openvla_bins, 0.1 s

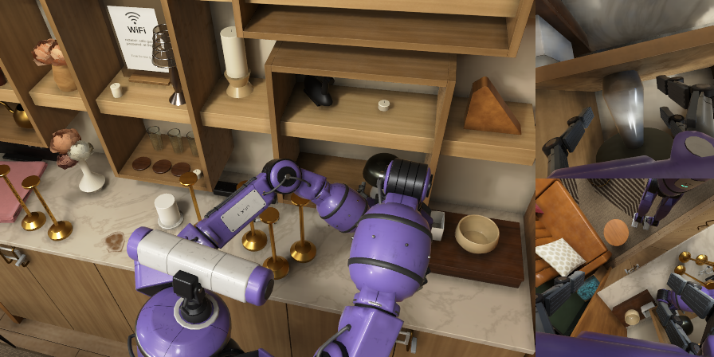R 259 177 1022, 8 70 71, -49 -60 64, 128. L 386 56 1680, 27 -42 87, -96 -13 24, 113. Camera 2422, -8 -70 -71

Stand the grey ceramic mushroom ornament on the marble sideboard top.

128 128 128 128 128 128 255 130 124 131 128 128 128 225
